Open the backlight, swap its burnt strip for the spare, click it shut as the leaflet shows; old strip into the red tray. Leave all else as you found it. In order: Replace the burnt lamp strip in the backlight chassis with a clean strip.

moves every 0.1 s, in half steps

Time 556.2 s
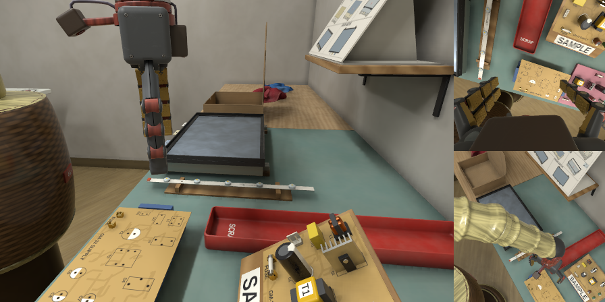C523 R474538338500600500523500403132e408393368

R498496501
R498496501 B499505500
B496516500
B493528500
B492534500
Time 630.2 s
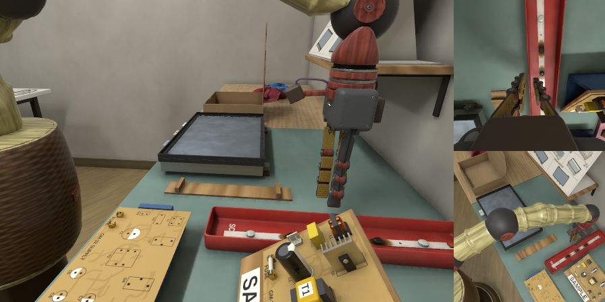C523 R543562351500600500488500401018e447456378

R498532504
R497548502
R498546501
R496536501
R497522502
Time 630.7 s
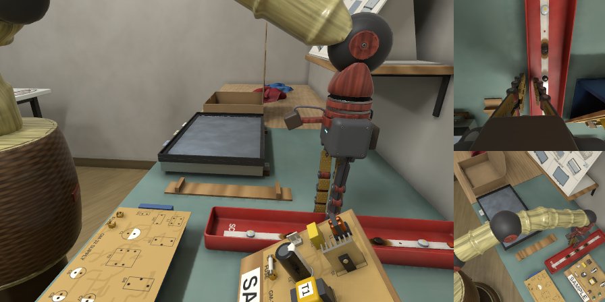C523 R543573351499600500488500401018e450462377

R497508502
hold
hold
R498498501502500499482
hold
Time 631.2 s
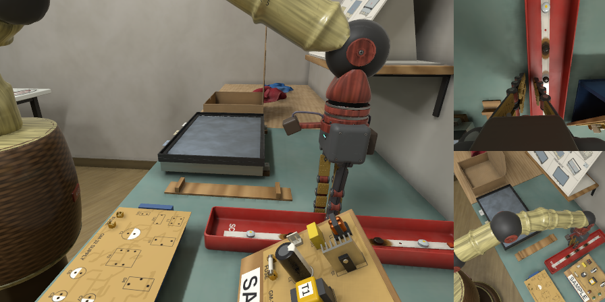C523 R543575351500600500488500401018e450462377

R498498501500500500500
hold
hold
hold
R496496501
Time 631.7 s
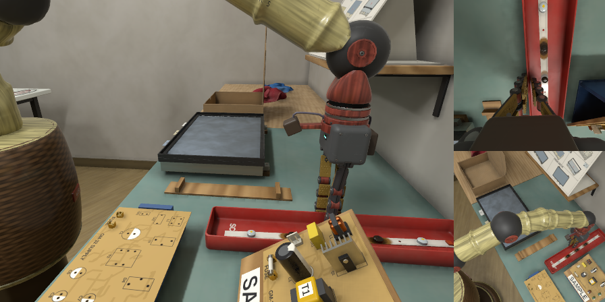C523 R543575351500600500488500401004e450463377

hold
hold
hold
hold
hold
hold
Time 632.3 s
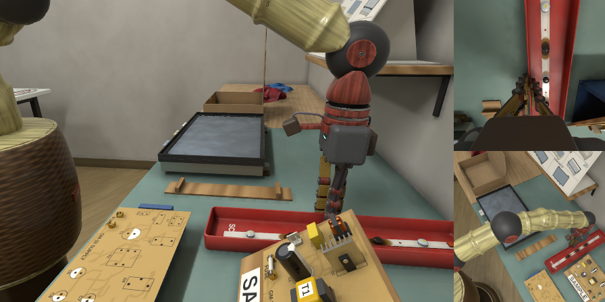C523 R543575351500600500488500401003e450462377

hold
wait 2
R497478502
R498460504
R499432508
R496414515
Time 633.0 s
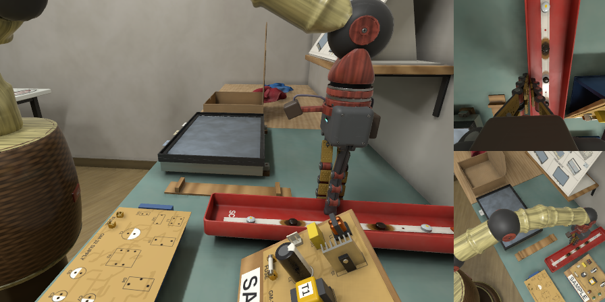C523 R543566352500600500488500401003e449458378

R495408524
R487422532
R475452554
R462474576
R454488592
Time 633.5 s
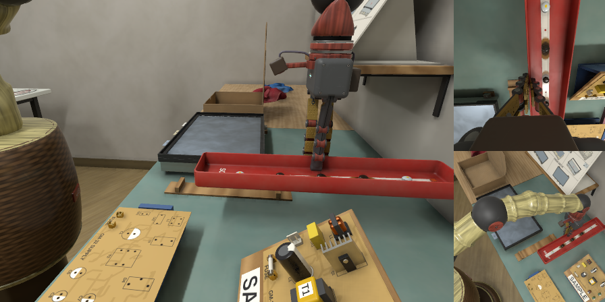C523 R537552366500600500488500401003e442444385

R451490594
R449494596
R451494594
R451494594
R451494594
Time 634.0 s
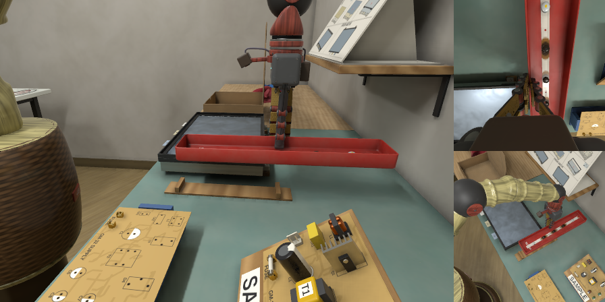C523 R525552392500600500488500401003e434432398

R449494596
R449494596
R451496594
R451494594
R451494594
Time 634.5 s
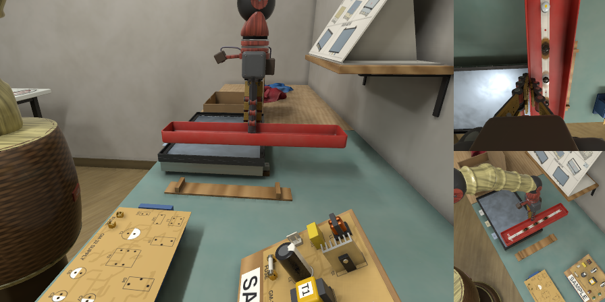C523 R512552418500600500488500401003e426424410

R451496594
R452496593
R452494593
R451496592
R453496590
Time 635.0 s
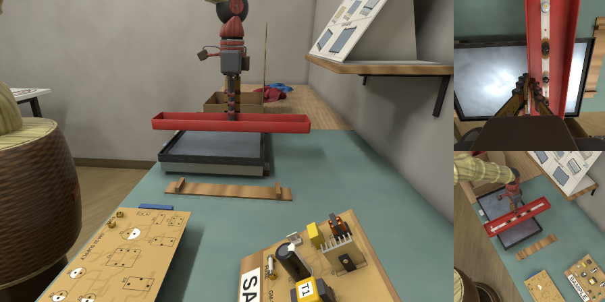C523 R500552444500600500488500401003e419420421

R459502578
R468508561
R480520533
R490526510
R497518500
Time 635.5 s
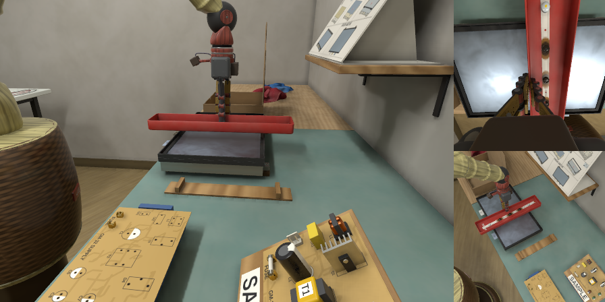C523 R494557455500600500488500401003e417421428

Re515500506
hold
hold
hold
hold
R499496496
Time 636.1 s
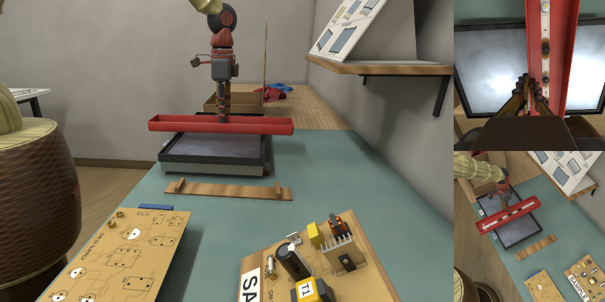C523 R494558455500600500488500401003e418421428

R501498494
hold
Re512498506
hold
hold
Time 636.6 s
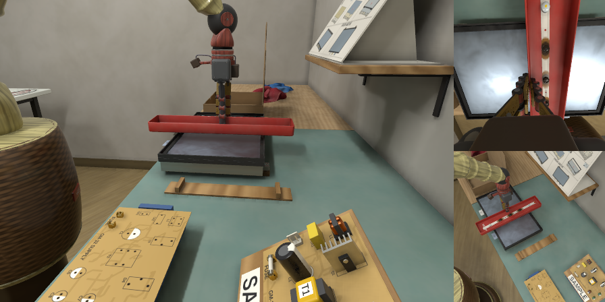C523 R495558455500600500488500401003e418421428

R498502497
R498508497
R498512497
R499512498
R499512498
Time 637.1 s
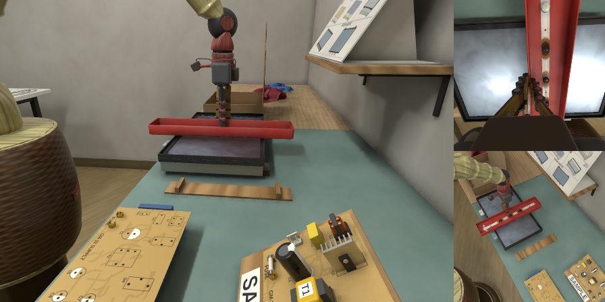C523 R495560455500600500488500401003e419422429

R498516497499500498500
R498522497
R498526497
hold
hold
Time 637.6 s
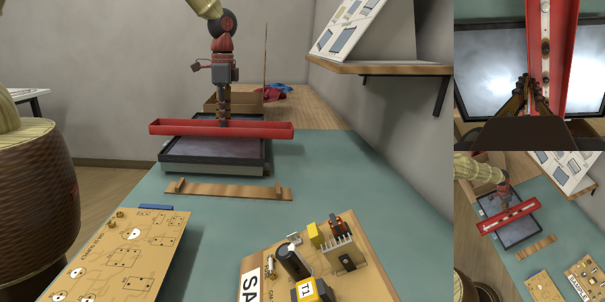C523 R495561455500600500488500401002e420423429

hold
R498514497
R498502497
R498484497
R499464496
R502448483
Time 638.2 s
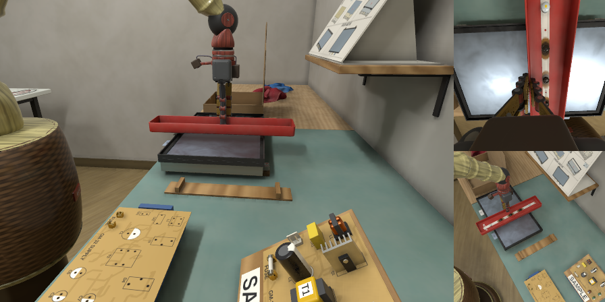C523 R495557455500600500488500401003e418421429

R510448467
R526466438
R542488413
R548500401
R547498400
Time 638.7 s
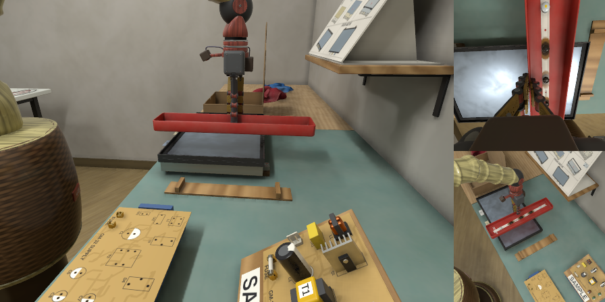C523 R505552435500600500488500401003e420420420

R546494401
R546494401
R546496401
R548496401
R548498401
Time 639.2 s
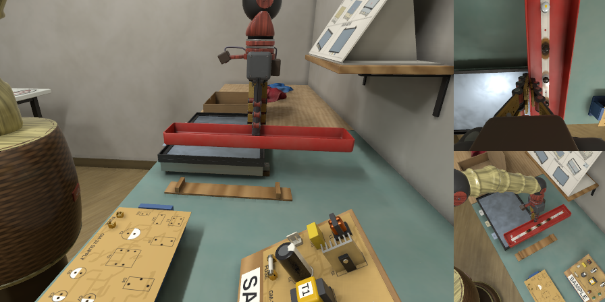C523 R517552408500600500488500401003e427425407

R548496401
R547496402
R547496402
R545498404
R546496405
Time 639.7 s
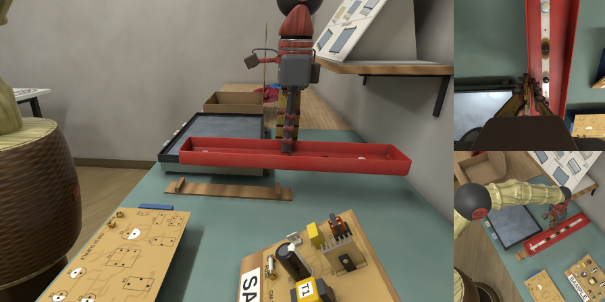C523 R530552381500600500488500401003e436435395

R548496404
R546496405
R543502408
R539508416
R527528440
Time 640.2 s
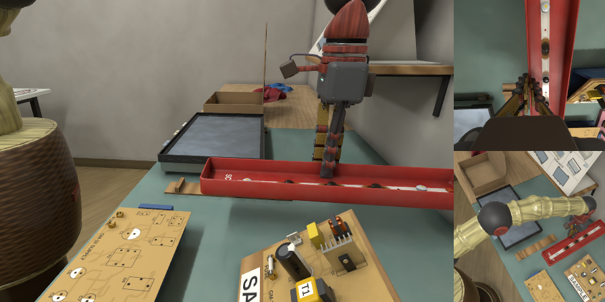C523 R542554356500600500488500401003e445449382

R514548462499500498500
R501568482
R497572490
R495560496
R496540498
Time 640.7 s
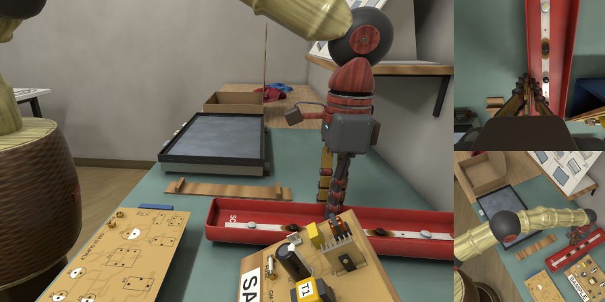C523 R543572351500600500488500401003e449461378

R496522501
R495516504
R497506502
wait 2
R497498502
hold
R497496502
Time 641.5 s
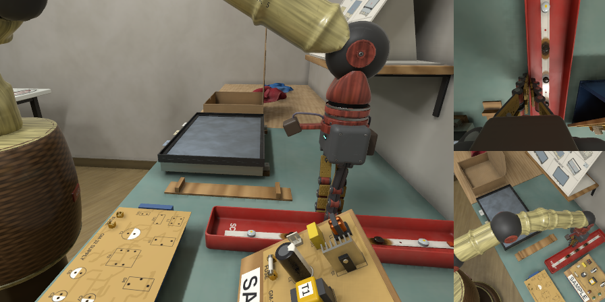C523 R543575351500600500488500401003e450463377

R497496502500500500510
R497496502500500500509
hold
hold
hold
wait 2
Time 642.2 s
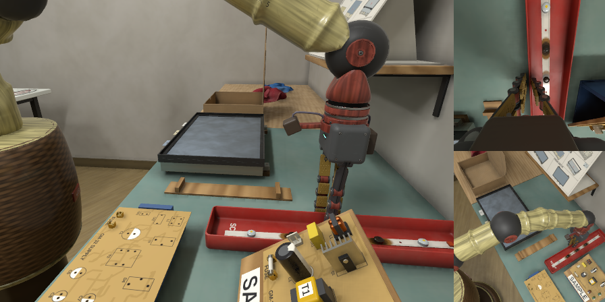C523 R543575351500600500488500401015e450463378

R497498500
R497494500
R498474501
R497448502
R497424502
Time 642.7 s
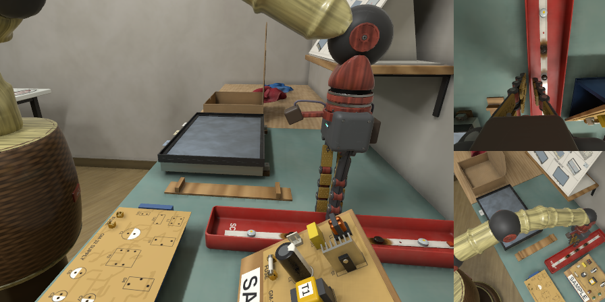C523 R543568351500600500488500401015e449460378

R492418506
R481428514
R464446529
R442470549
R425486564
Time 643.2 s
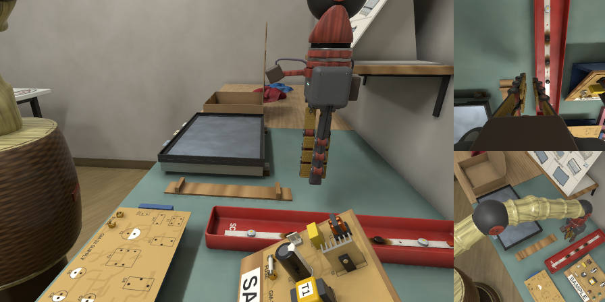C523 R534555359500600500488500401015e441445382

R414494569
R414494569
R416496568
R417496570
R416494571
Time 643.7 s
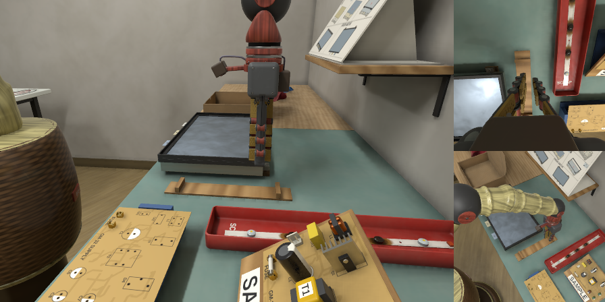C523 R512555378501600499488499401015e427427392

R416494571
R414496569
R418498567
R424502562
R435506554
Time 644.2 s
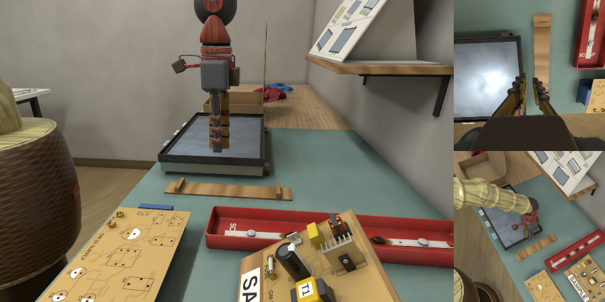C523 R491555396501600499488499401015e414416400

R458518534
R482526513
R495520504
hold
R499496498
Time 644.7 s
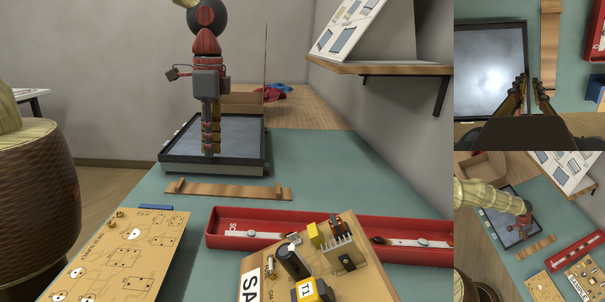C523 R488560399500600500488500401015e413417403

hold
R497496500
hold
R498496501
R497496502
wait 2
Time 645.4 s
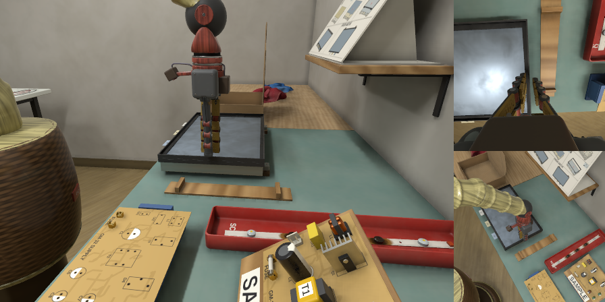C523 R487560400500600500488500401015e413416402

hold
R500506500
R498514501
R498518501
R498514501
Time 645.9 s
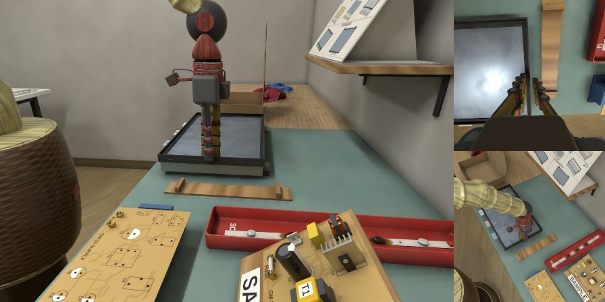C523 R488563400500600500488500401015e415418403

R497508500
hold
hold
R497500500500500500485
hold
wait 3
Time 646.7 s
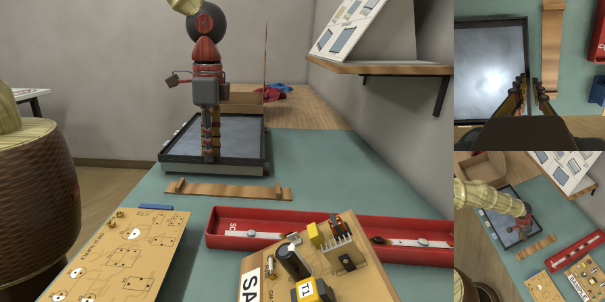C523 R488564400500600500488500401012e415418402

hold
Re518500501
hold
hold
hold
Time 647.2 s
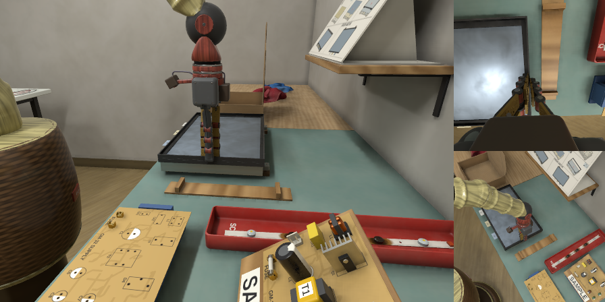C523 R488564400500600500488500401002e416418402

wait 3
R497494500
R497492500
R497490500
hold
hold
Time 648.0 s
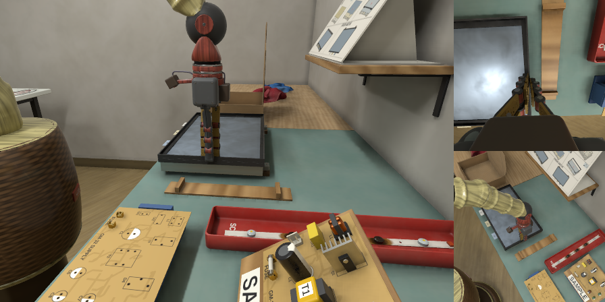C523 R488564400500600500488500401002e416418402

R498492501
R498494501500500500510
hold
hold
hold
hold
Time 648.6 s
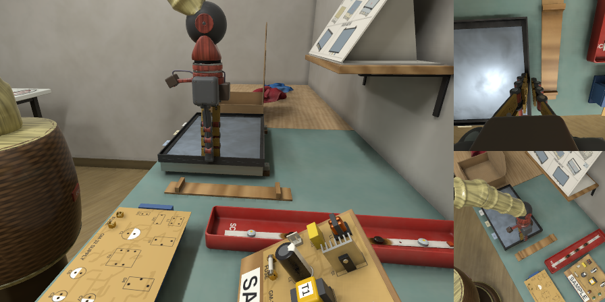C523 R488563400500600500488500401013e416417402

hold
R497494500
R497474500
R497450500
R494430499
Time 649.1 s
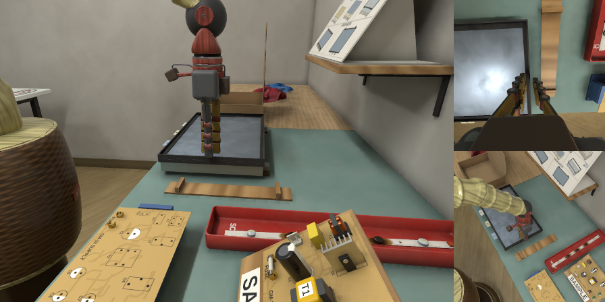C523 R488559400500600500488500401016e413415403

R487422500
R469422498500494500500
R448430497500488500500
R426440495500482503500
R412446496500478503500
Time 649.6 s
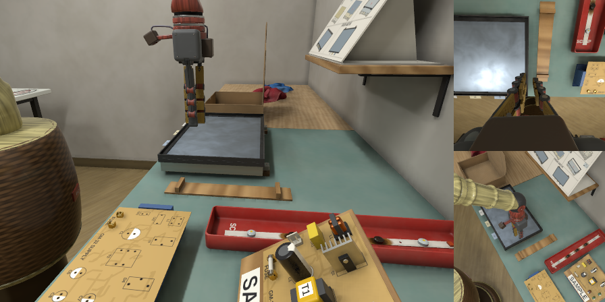C523 R477540399500600500496500400016e395405403

R404450495501478502500
R405452494500480500500
R422460496498482501500
R446472498500486503500
R474486499
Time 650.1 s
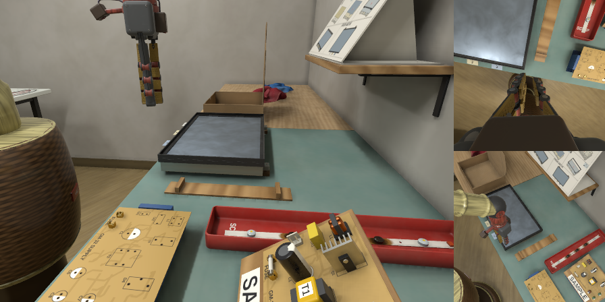C523 R455529398501600500513500401016e372397403

hold
R499498498
hold
hold
hold
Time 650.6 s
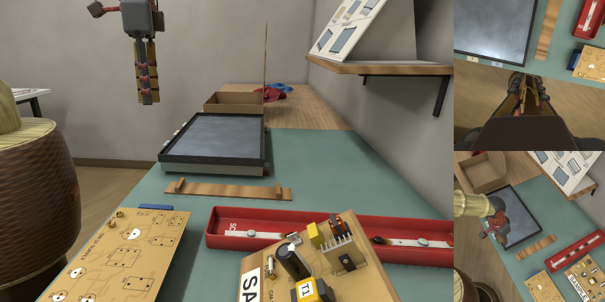C523 R455529398500600500514500401016e371397403

hold
R498498497
hold
hold
R497496500
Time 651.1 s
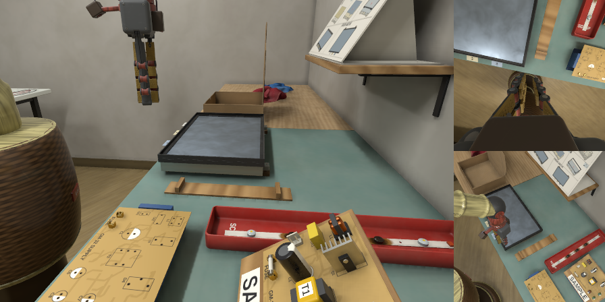C523 R454529398500600500514500401016e371397403

hold
hold
hold
hold
hold
